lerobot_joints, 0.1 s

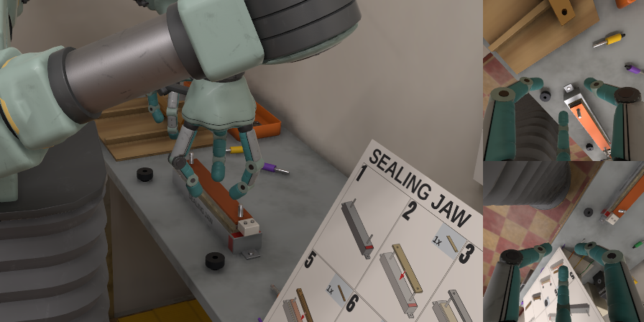R joints 120 25 -107 127 -95 85 -123, 352 -73 200, 0 0 -100, 97 24 0, 41, tips 0 -29 146, 25 14 146, -25 14 147. L joints 82 73 -84 123 -128 108 26, 381 363 94, 0 -1 -100, 98 18 0, 72, tips 0 45 146, 38 -22 146, -38 -22 147. Torso joints 379. Base. Camera 132 -972 688, 24 86 -44, 97 -25 4
{"right_j1.pos": 119.5, "right_j2.pos": 24.9, "right_j3.pos": -106.8, "right_j4.pos": 127.2, "right_j5.pos": -94.8, "right_j6.pos": 84.8, "right_j7.pos": -123.5, "right_grip.pos": 29, "right_thumb_x.pos": 0.0, "right_thumb_y.pos": -29.1, "right_thumb_z.pos": 146.5, "right_index_x.pos": 25.0, "right_index_y.pos": 14.3, "right_index_z.pos": 146.4, "right_middle_x.pos": -24.6, "right_middle_y.pos": 13.9, "right_middle_z.pos": 146.7, "left_j1.pos": 82.0, "left_j2.pos": 72.8, "left_j3.pos": -84.4, "left_j4.pos": 122.9, "left_j5.pos": -127.7, "left_j6.pos": 108.4, "left_j7.pos": 25.5, "left_grip.pos": 51, "left_thumb_x.pos": 0.0, "left_thumb_y.pos": 44.6, "left_thumb_z.pos": 146.3, "left_index_x.pos": 38.1, "left_index_y.pos": -21.7, "left_index_z.pos": 146.2, "left_middle_x.pos": -37.5, "left_middle_y.pos": -21.8, "left_middle_z.pos": 146.6, "t1.pos": 378.6, "forward.pos": 0.0, "left.pos": 0.0, "turn_left.pos": 0.0}

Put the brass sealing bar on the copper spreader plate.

{"right_j1.pos": 119.5, "right_j2.pos": 24.9, "right_j3.pos": -106.9, "right_j4.pos": 127.1, "right_j5.pos": -94.8, "right_j6.pos": 84.9, "right_j7.pos": -123.6, "right_grip.pos": 29, "right_thumb_x.pos": 0.0, "right_thumb_y.pos": -29.2, "right_thumb_z.pos": 146.5, "right_index_x.pos": 24.7, "right_index_y.pos": 13.7, "right_index_z.pos": 146.2, "right_middle_x.pos": -24.8, "right_middle_y.pos": 13.9, "right_middle_z.pos": 146.2, "left_j1.pos": 81.4, "left_j2.pos": 80.6, "left_j3.pos": -85.1, "left_j4.pos": 113.8, "left_j5.pos": -126.2, "left_j6.pos": 105.5, "left_j7.pos": 10.6, "left_grip.pos": 51, "left_thumb_x.pos": 0.0, "left_thumb_y.pos": 44.3, "left_thumb_z.pos": 146.3, "left_index_x.pos": 38.2, "left_index_y.pos": -22.7, "left_index_z.pos": 146.5, "left_middle_x.pos": -37.9, "left_middle_y.pos": -21.9, "left_middle_z.pos": 146.6, "t1.pos": 378.6, "forward.pos": -0.1, "left.pos": 0.1, "turn_left.pos": 0.0}
